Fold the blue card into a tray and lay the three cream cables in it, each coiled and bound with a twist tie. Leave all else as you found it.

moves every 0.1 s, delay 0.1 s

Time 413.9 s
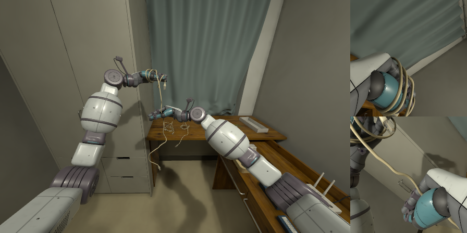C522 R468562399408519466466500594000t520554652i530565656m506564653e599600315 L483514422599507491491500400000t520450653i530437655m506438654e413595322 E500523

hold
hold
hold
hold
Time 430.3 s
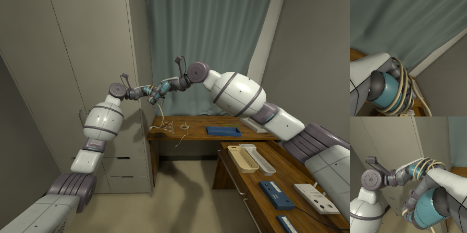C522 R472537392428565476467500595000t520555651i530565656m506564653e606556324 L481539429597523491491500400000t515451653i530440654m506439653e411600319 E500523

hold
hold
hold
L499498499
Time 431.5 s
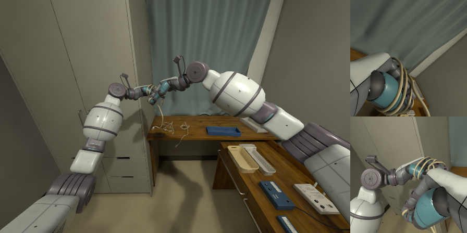C522 R472537391429566475467500594000t520555651i530565656m506564653e605555324 L480539428597523491491500400000t515451653i530440654m506439653e410600319 E500523

hold
hold
hold
hold
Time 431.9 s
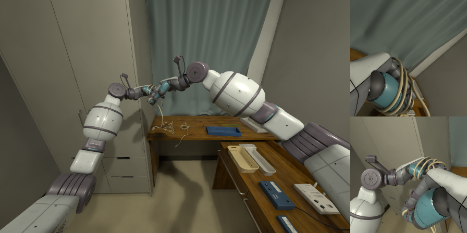C522 R472537391429566475467500594000t520555651i530565656m506564653e605555324 L480539428597523491491500400000t515451653i530440654m506439653e410600319 E500523

hold
hold
hold
hold
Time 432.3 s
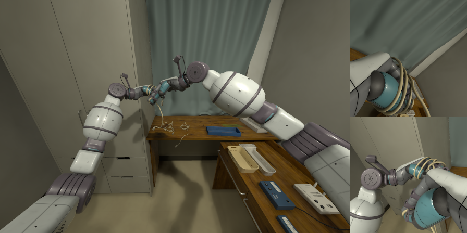C522 R472537391429566475467500594000t520555651i530565656m506564653e605555324 L480539428597523491491500400000t515451653i530440654m506439653e410600319 E500523

R491508504498499505500 L509492496500500499500
R482517508496499510500 L516484492500500497500
R483527512495499514500e491537501 L517478490499500495500
R489529515494500517500e495542497 L510475489499500495500
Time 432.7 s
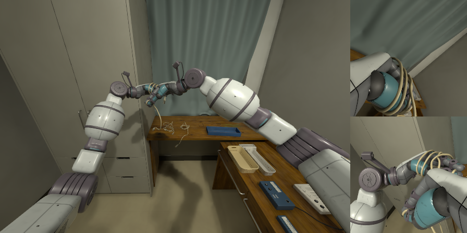C522 R467541393424559472466500594000t520555651i530565656m506564653e603560325 L485535426598520491491500400000t515451653i530440654m506439653e412600320 E500523

R495531518494500517500 L505472485500500495500
R498529518495500515500 L502473483500500495500
R497523510496500509500 L501481488
R495517502 L501487494
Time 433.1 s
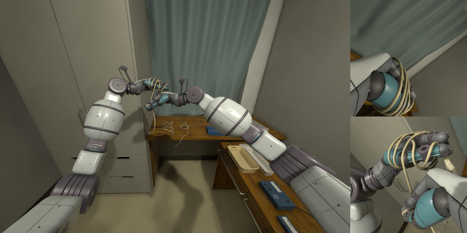C522 R466549401413538470467498594000t520555651i531565656m506564653e600576323 L486525420599512492492501400000t514451653i530440654m506438653e413601319 E500523

hold
hold
hold
hold
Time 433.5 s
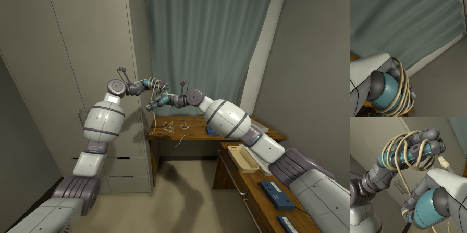C522 R466549401412537470467497594000t520555651i531565656m506564653e600579322 L486525420599509492491503400000t514451653i530440654m506438653e414603319 E500523

Rt502502499i499493497m500502500
Rt502487501i500508500m500512501
Rt502475502i499523500m500527503
Rt501469502i499526500m500521501
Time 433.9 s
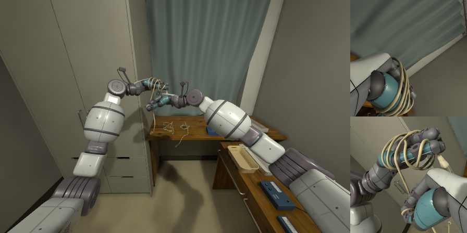C522 R466549401412537470467497594000t521550652i532568656m506571654e600579322 L486525420599509491491503400000t514451653i530440654m506438653e414603319 E500523

Ri497524498m500517500
Ri495517497
R496511499i494512497
Ri493507498
